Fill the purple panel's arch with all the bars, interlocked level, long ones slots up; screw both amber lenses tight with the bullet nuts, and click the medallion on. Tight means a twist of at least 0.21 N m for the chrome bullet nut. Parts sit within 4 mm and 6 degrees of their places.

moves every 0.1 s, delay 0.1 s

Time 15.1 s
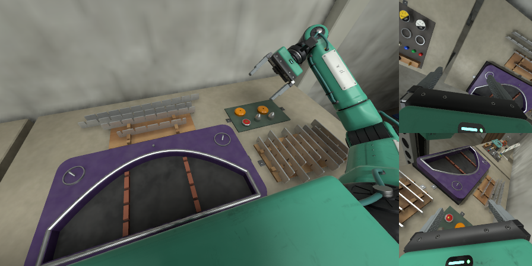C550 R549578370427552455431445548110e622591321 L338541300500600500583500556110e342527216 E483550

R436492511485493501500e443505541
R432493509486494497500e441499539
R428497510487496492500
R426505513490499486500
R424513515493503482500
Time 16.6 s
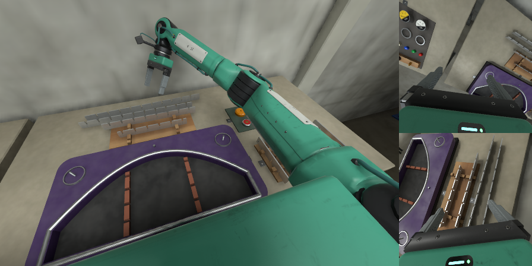C550 R450592386468584456436516575110e535567349 L338541300500600500583500556110e342527216 E483550

R475499503514509485500
R479497503513509488500
R483497504512509489500
R487497505512509490500
R489497504511508492500
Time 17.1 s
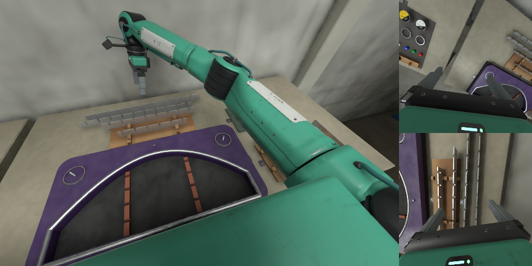C550 R435591389489598482456511589110e514553342 L338541300500600500583500556110e342527216 E483550

R493498504510508493500
R495499504508507494500
R497499504506506496500
R499498502505504498500
R500499500503502499500
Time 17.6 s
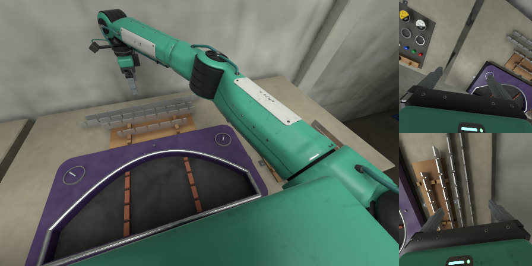C550 R431590392499600498469502595110e507550338 L338541300500600500583500556110e343527216 E483550

hold
hold
R502499499
hold
R502500499500500500460
R503505498500500500460
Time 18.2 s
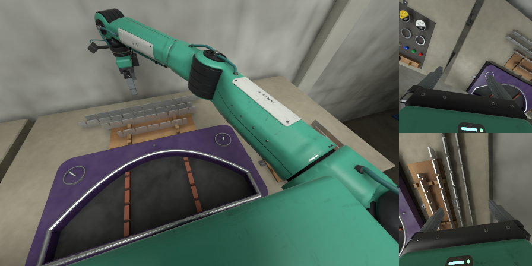C550 R431590392500600500470500595109e506549338 L338541300500600500583500556110e342527216 E483550

R503512498500500500460
R503524498500500500460
R503533498501500500460
R503534498501500500477
R503527499
